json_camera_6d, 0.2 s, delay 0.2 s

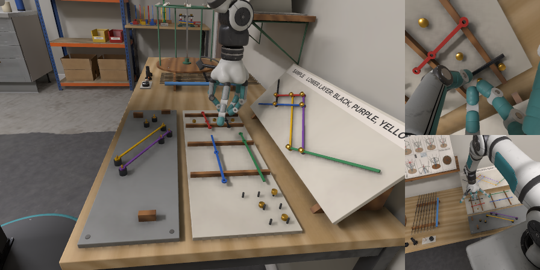R 72 -76 708, -4 87 49, 100 -1 10, 11, tips 0 -14 146, 113 -37 129, 8 11 146, -8 11 146, -113 -37 129. Camera 320, 4 -87 -49
{"arm": {"position": [0.072, -0.076, 0.708], "rotation": [-0.088, -0.494, 0.865, 0.995, -0.009, 0.096], "gripper": 0.011, "thumb": [0.000, -0.014, 0.146], "index": [0.113, -0.037, 0.129], "middle": [0.008, 0.011, 0.146], "ring": [-0.008, 0.011, 0.146], "little": [-0.113, -0.037, 0.129]}}

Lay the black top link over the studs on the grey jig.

{"arm": {"position": [0.071, -0.059, 0.717], "rotation": [-0.088, -0.494, 0.865, 0.995, -0.009, 0.096], "gripper": 0.012, "thumb": [0.000, -0.014, 0.147], "index": [0.112, -0.037, 0.130], "middle": [0.008, 0.011, 0.146], "ring": [-0.008, 0.011, 0.146], "little": [-0.112, -0.037, 0.130]}}
